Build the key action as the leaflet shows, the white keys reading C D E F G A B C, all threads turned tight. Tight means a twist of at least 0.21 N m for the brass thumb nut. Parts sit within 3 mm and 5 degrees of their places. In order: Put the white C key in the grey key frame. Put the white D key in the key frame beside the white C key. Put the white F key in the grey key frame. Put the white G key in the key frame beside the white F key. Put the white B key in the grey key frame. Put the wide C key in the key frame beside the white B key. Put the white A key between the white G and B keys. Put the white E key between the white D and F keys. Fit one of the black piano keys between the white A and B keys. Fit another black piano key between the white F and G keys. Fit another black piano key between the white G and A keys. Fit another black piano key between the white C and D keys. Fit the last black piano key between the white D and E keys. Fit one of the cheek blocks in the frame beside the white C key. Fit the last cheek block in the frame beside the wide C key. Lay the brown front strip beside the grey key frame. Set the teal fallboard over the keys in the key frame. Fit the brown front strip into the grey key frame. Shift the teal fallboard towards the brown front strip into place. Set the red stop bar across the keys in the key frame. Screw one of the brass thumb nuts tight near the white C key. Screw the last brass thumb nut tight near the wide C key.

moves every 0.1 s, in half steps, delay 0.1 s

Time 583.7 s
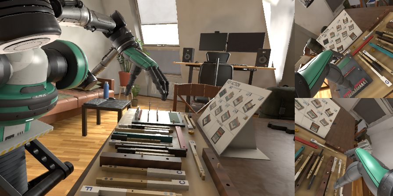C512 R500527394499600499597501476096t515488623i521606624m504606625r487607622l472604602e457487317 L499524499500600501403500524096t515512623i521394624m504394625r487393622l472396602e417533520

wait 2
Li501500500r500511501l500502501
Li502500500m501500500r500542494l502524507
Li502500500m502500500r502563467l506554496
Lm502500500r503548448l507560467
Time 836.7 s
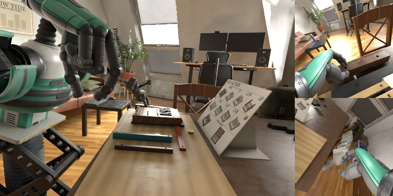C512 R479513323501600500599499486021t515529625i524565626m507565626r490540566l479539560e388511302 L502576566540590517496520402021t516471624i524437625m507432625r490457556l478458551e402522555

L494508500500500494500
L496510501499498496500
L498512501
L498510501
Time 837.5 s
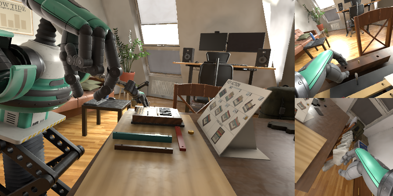C512 R479513323501600500599499486021t515529625i524565626m507565626r490540566l479539560e388511302 L502578566544588517498520402021t516471624i524437625m507432625r490457556l478458551e400522555

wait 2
L500500500500500500500t503472489i499510497m498519491
Lt501489497i500504499m499508497
Lt500501500i500499500m501500500
L498498501t500501500m501499500
Lt500501500i500497500m500499500
Lt500501499i500497500m500498499
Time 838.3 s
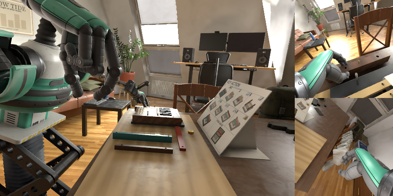C512 R479513323501600500599499486021t515529625i524565626m507565626r490540566l479539560e388511302 L502578566544588517498520402025t515473624i524436625m507430626r490457556l478458551e400522555

L500500500t500505499i500494500m500495499r500501501l500500501
Lt500509500i500493500m500493500r500502504l501502503
Lt500506500i500494500m499496500r500501503l501503504
Lm499501500r500501506l500501503
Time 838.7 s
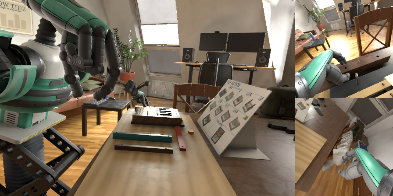C512 R479513323501600500599499486021t515529625i524565626m507565626r490540566l479539560e388511302 L502578566544588517498520402038t515480624i524429625m507424625r490459558l478459553e400522555

Lr500501505l500500502
Lr500500504l500500502
Lr500500502
L500498500t500500501r500500502l500500502
hold
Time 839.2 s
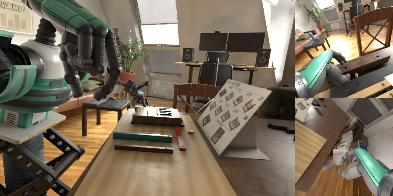C512 R479513323501600500599499486021t515529625i524565626m507565626r490540566l479539560e388511302 L502578566544588517498520402039t515481624i524427625m506426625r490459564l478460557e400522555

L500498500500500506500l501500502
L501498502498500513500t500499500
L504496502495500518500
L506494500493498519500l500501501
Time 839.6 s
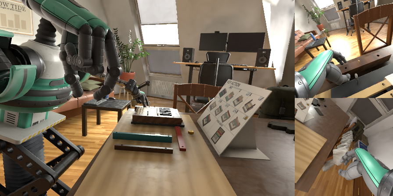C512 R479513323501600500599499486021t515529625i524565626m507565626r490540566l479539560e388511302 L502577566539591516497519402039t515481625i524427625m506426625r490459566l479460559e401522555

L506494500494498521500
L504494502496498520500
L505496503496500520500
L505498503493500519500
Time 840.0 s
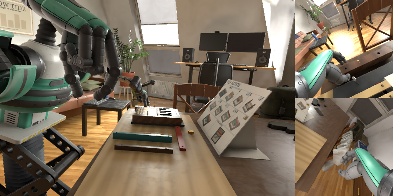C512 R479513323501600500599499486021t515529625i524565626m507565626r490540566l479539560e388511302 L502577566526596512496514401039t515480624i524427625m506426625r490459566l478461560e406520556

L507500502493498519500
L504500502494498521500
L504502502494498521500
L504502502494498521500
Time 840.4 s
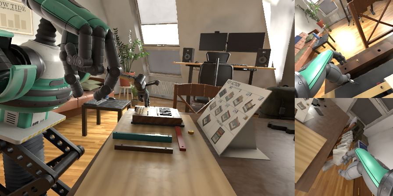C512 R479513323501600500599499486021t515529625i524565626m507565626r490540566l479539560e388511302 L503577567512599508495509400039t515480624i524427625m506426625r490459566l478461560e413518557

L504502502495500518500
L504500502495500515500
L501500502498500510500
hold
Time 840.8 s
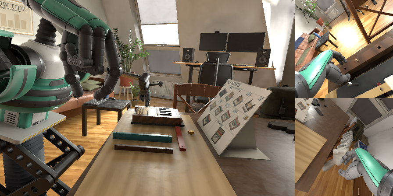C512 R479513323501600500599499486021t515529625i524565626m507565626r490540566l479539560e388511302 L503577567500600504495504400039t515480624i524427625m506426625r490459566l478461560e418516557

hold
hold
L500508500499498498500t500498500
L500516500t500492499i499503500m500503500r500500499l501500499
Lt500497499i499500500m500501500r500501500l501500500
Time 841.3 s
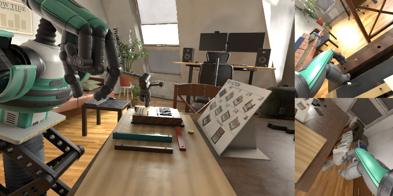C512 R479513323501600500599499486021t515529625i524565626m507565626r490540566l479539560e388511302 L503578567500600504496504400038t515479624i524427625m506426625r490459566l478461560e420516557

L500504500t500492498i500504499m500504499r500500499l500499499
Lt500504500i501499500m500500501r500500501l500500501
Lt500505501m500499501
Li500498501
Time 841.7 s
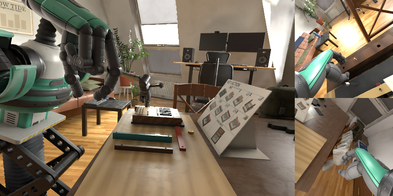C512 R479513323501600500599499486021t515529625i524565626m507565626r490540566l479539560e388511302 L503580567500600504496504400032t515476623i524429625m506429625r490460566l479461559e420516557

Lt500497501i500503501m500506500
Lt500495500
Lt500494500i500505500m500506500
Lt500495500i500506500m500499500
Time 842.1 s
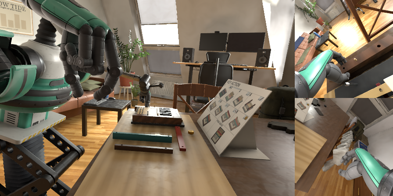C512 R479513323501600500599499486021t515529625i524565626m507565626r490540566l479539560e388511302 L503580567500600504496504400029t515476625i524431626m506432626r490460566l479461560e420516557

Lt499500500i500506500m500499499
Lt500493498i499503499m500505498l500500499
Lt502479494i498510497m500512496r500500497l500500498
Lt503466487i498516494m499517493l501500497
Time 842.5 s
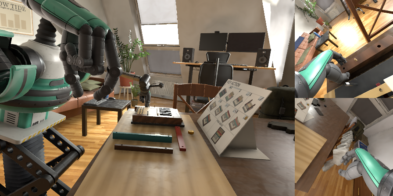C512 R479513323501600500599499486021t515529625i524565626m507565626r490540566l479539560e388511302 L503580567500600504496504400026t515475624i524433626m506433625r490460566l479461560e420516557

L499496498t504463485i498518494m499518493r500500497
L500488500500500497500r500500497l501499497
L500474500r500500497
L500462500500500494500r500500497l500500498
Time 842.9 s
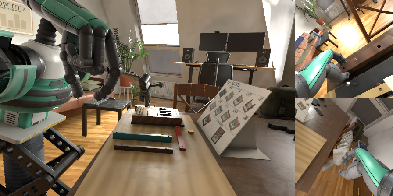C512 R479513323501600500599499486021t515529625i524565626m507565626r490540566l479539560e388511302 L503578567501600504496504400024t515473624i524434625m506434625r490460562l479461556e419516557

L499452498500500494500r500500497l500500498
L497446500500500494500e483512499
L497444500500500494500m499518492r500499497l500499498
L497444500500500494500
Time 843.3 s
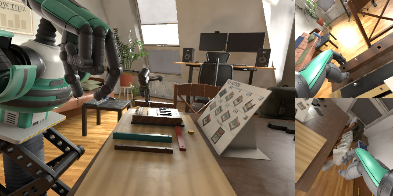C512 R479513323501600500599499486021t515529625i524565626m507565626r490540566l479539560e388511302 L503569567504600504496504400024t515473624i524434626m506434625r490460559l479460553e417517557

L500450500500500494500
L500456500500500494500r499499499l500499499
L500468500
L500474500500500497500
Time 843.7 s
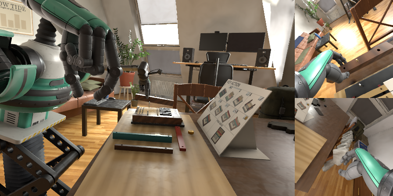C512 R479513323501600500599500486021t515529625i524565626m507565626r490540566l479539560e388511302 L503560567508600504496504400024t515473624i524434626m505435625r490459557l478459552e415518557

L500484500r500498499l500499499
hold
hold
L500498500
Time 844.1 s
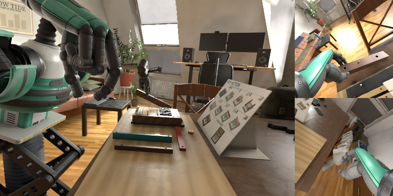C512 R479513323501600500599499486021t515529625i524565626m507565626r490540566l479539560e388511302 L503557567509600504496504400024t515473624i524434626m505435625r490457556l478458551e414518557

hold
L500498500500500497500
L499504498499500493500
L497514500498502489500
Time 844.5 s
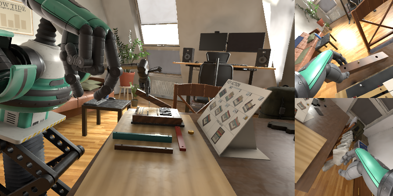C512 R479513323501600500599499486021t515529625i524565626m507565626r490540566l479539560e388511302 L503557567510599504496504400024t515473624i524434626m505435625r490457556l478458551e414518557

L496522501498502486500
L496526501498502483500
L497528500498500480500
L496528498497500479500
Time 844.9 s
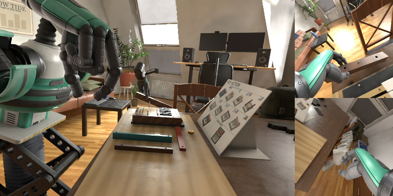C512 R479513323501600500599499486021t515529625i524565626m507565626r490540566l479539560e388511302 L503562567520598503495504400024t515473624i524434626m505435625r490457556l478458551e409520556

L496528498497500479500e464522492
L496526501498502480500i497518493m501517493e465522491
L496524501498502483500e468520491
L494522500498500483500
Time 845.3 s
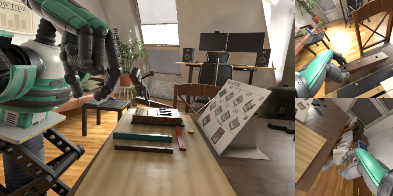C512 R479513323501600500599499486021t515529625i524565626m507565626r490540566l479539560e388511302 L503568567533594502495504400024t515473624i524434625m506435625r490457556l478458551e402524555

L494522500498500483500
L496520498500500484500
L496520498498500486500
L496520498498500486500
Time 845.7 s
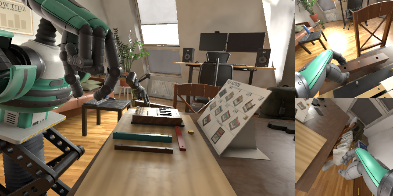C512 R479513323501600500599499486021t515529625i524565626m507565626r490540566l479539560e388511302 L502572567543590501496504400024t515473624i523435625m507435625r490457556l478458551e397526553

L494518500498500486500
L496512498499500487500
L496508498
hold
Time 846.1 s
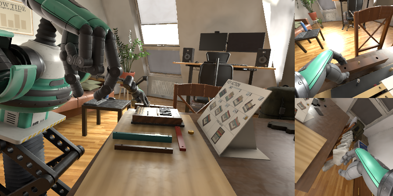C512 R479513323501600500599499486021t515529625i524565626m507565626r490540566l479539560e388511302 L502576567550586501496503400024t515473624i523435625m507435625r490457556l478458551e393527552

hold
hold
L500492500
L498486501
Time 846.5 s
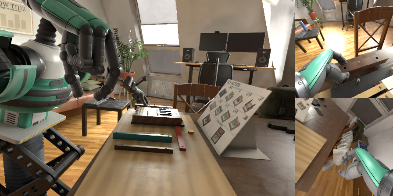C512 R479513323501600500599499486021t515529625i524565626m507565626r490540566l479539560e388511302 L502576566550586501496503400024t515473624i523435625m507435625r490457556l478458551e392528552

L500478500
L498476501
L500474500
L500472500
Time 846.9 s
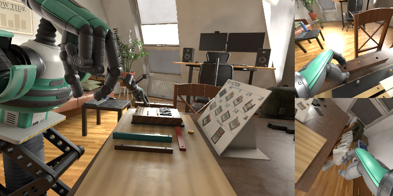C512 R479513323501600500599499486021t515529625i524565626m507565626r490540566l479539560e388511302 L502572567550586501496503400024t515473624i523435625m507435625r490457556l478458551e392527552

L500474500
L500476500
L499480498
L500484500e503508497
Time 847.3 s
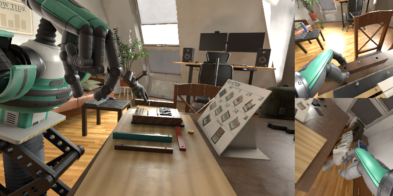C512 R479513323501600500599499486021t515529625i524565626m507565626r490540566l479539560e388511302 L502567567550586501496503400024t515473624i523435625m507435625r490457556l478458551e392527552

L500490500
hold
hold
hold
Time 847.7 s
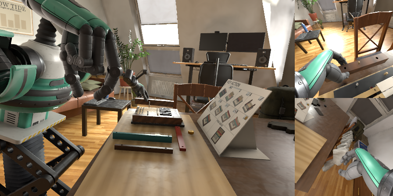C512 R479513323501600500599499486021t515529625i524565626m507565626r490540566l479539560e388511302 L502566567550586501496503400024t515473624i523435625m507435625r490457556l478458551e392528552

L500492500t505463484i498517494m498517493
L500482500
L500472500
L500466500
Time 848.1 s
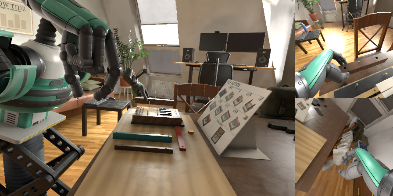C512 R479513323501600500599499486021t515529625i524565626m507565626r490540566l479539560e388511302 L502564567550586501496503400024t515473624i524434625m506435625r490457556l478458551e392528552

L500462500
L500462497
L501470489
L503478482500498500500
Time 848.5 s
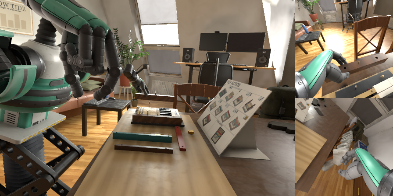C512 R479513323501600500599499486021t515529625i524565626m507565626r490540566l479539560e388511302 L502557566550586501496503400024t515473624i524434625m506435625r490457556l478458551e393527552

L506488473
L509494468500496497500
L511500464e521500506
L510500462499496498500
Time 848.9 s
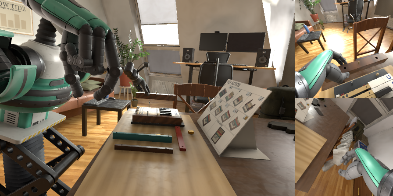C512 R479513323501600500599499486021t515529625i524565626m507565626r490540566l479539560e388511302 L504555561551586502498503400024t515473624i524434625m506435625r490457556l478458551e395526553

L508500467
L508500469499498498500
L506500476
L504498483
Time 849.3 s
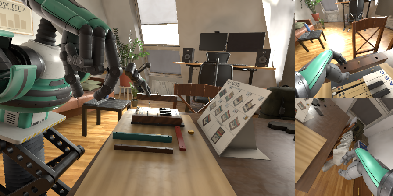C512 R479513323501600500599499486021t515529625i524565626m507565626r490540566l479539560e388511302 L506555554552586502500503400024t515473624i524434625m506435625r490457556l478458551e400525554

L502498490
hold
hold
hold
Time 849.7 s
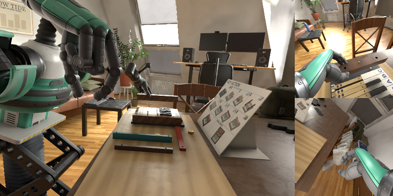C512 R479513323501600500599499486021t515529625i524565626m507565626r490540566l479539560e388511302 L506555552552586502500502400024t515473624i524434625m506435625r490457556l478458551e402524555

L500500500
L500504500
L499508498502500499500
L499508498
L499508498
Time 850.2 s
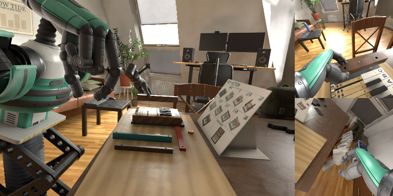C512 R479513323501600500599499486021t515529625i524565626m507565626r490540566l479539560e388511302 L506557552552585502500503400024t515473624i524434625m506435625r490457556l478458551e402524555

L498506501
L498504501
L496502498
L499502496
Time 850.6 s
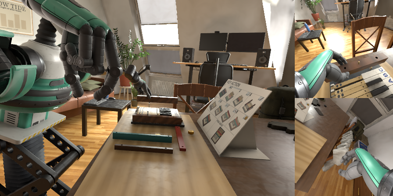C512 R479513323501600500599499486021t515529625i524565626m507565626r490540566l479539560e388511302 L506558552552586502500503400024t515473624i524434625m506435625r490457556l478458551e401524555

L502502499
hold
L498504501
L497502503
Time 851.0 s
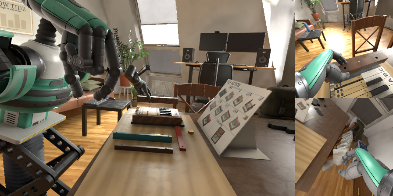C512 R479513323501600500599499486021t515529625i524565626m507565626r490540566l479539560e388511302 L506559552552586503500503400024t515473624i524434625m506434625r490457556l478458551e401524555

L497506500
L499508498
L497510497
L499506498
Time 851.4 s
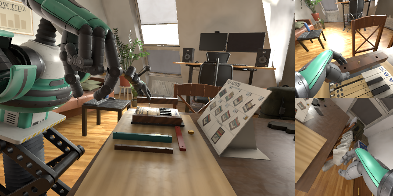C512 R479513323501600500599499486021t515529625i524565626m507565626r490540566l479539560e388511302 L506560552552585503500503400024t515473624i524434625m506434625r490457556l478458551e401524555

L502504499
hold
L500502503
L497502503
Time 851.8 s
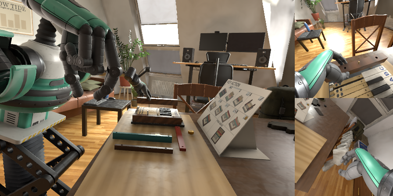C512 R479513323501600500599499486021t515529625i524565626m507565626r490540566l479539560e388511302 L506561552552585503500503400024t515473624i524434625m506434625r490457556l478458551e401524555

L497502500
L499502498
L503500500
L503500500
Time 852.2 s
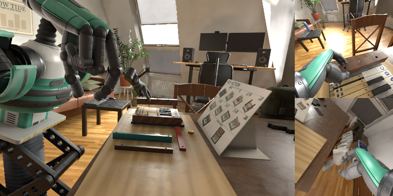C512 R479513323501600500599500486021t515529625i524565626m507565626r490540566l479539560e388511302 L506562552552586503500503400024t516473624i524434625m506434625r490457556l478458551e401524555

L500502500e499506498
L497504500e496506498
Le496506498
hold
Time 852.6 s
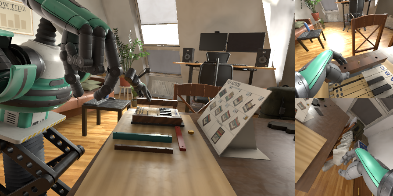C512 R479513323501600500599499486021t515529625i524565626m507565626r490540566l479539560e388511302 L506563552552586503500503400024t516473624i524434625m506434625r490457556l478458551e401524555

hold
hold
L497506500502502499500
L497516500503502500500
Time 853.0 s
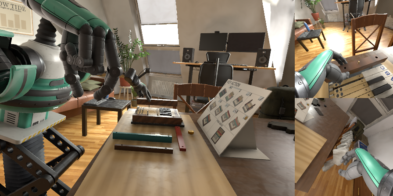C512 R479513323501600500599499486021t515529625i524565626m507565626r490540566l479539560e388511302 L506563552552585503500503400024t516473624i524434625m506434625r490457556l478458551e401525555

L497522500
L498520501501502502500
L498512501
hold
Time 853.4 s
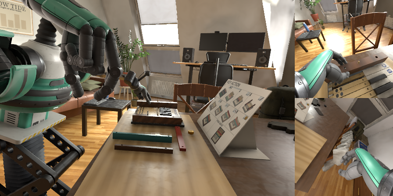C512 R479513323501600500599500486021t515529625i524565626m507565626r490540566l479539560e388511302 L506567552551586503498505400024t516473624i524434625m506435625r490457556l478458551e401524555

hold
hold
L499500498
L500502497501500502500
L500504500
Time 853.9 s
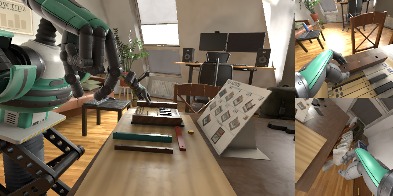C512 R479513323501600500599499486021t515529625i524565626m507565626r490540566l479539560e388511302 L506567552551586503498505400024t516473624i524434625m506434625r490457556l478458551e401524555

L500504500
L497502500
hold
L500500500
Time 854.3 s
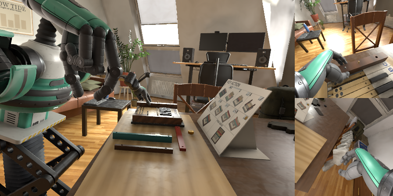C512 R479513323501600500599499486021t515529625i524565626m507565626r490540566l479539560e388511302 L506568552550586503498505400024t516473624i524434625m506434625r490457556l478458551e402524555

hold
L499500498
L497500500
L497502500
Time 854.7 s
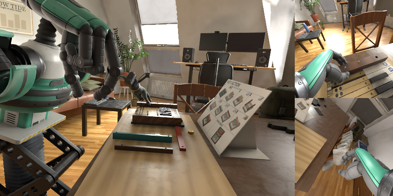C512 R479513323501600500599499486021t515529625i524565626m507565626r490540566l479539560e388511302 L506569552550586503498505400024t516473624i524434625m506434625r490457556l478458551e402523555

L498502501
L500508500
L500512500
L499510498
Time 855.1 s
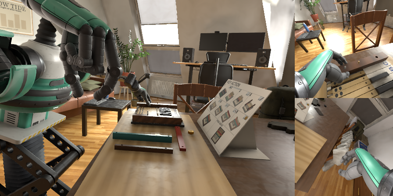C512 R479513323501600500599499486021t515529625i524565626m507565626r490540566l479539560e388511302 L506570552550586503498505400024t516473624i524434625m506434625r490457556l478458551e402523555

hold
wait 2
L498500501t502469488i498515495m499515494
Lt501486496i499506498m500506498
Lt500501500i500499500m501500500
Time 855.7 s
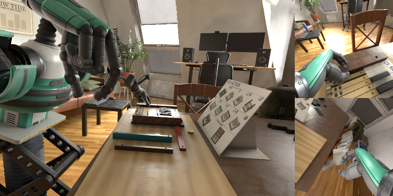C512 R479513323501600500599499486021t515529625i524565626m507565626r490540566l479539560e388511302 L506571552551586503498505400024t516473624i524434625m506434625r490457556l478458551e402523555

L500498500t500501500i500499500m500499500
Lt500502500i500499500m500499500
Lt500502500i500498500m500498500
Lt500504500i500497500m500497500
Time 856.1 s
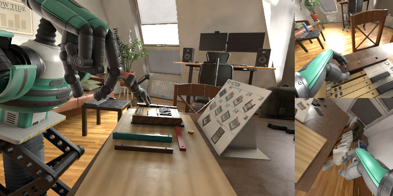C512 R479513323501600500599499486021t515529625i524565626m507565626r490540566l479539560e388511302 L506571552551586503498505400028t516475624i524432626m506432625r490457556l478458551e402523555

Lt500504500i500498500
Lt500505500m500500499
Lt500505500
Lm500501500
Lt499505501
L499498498t499505501
L499484498t499506501
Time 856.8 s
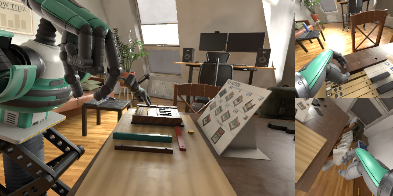C512 R479513323501600500599499486021t515529625i524565626m507565626r490540566l479539560e388511302 L506571553551586504498505400032t516477624i524429626m507431625r490457556l478458551e402523555

L500464497500502500500
L500444482500514503500t499500500r500502502l500501502e486510496
L498432459501530504500t500496500m500499500r500501504l500501503
L499448432502548509500r500502507l500501503
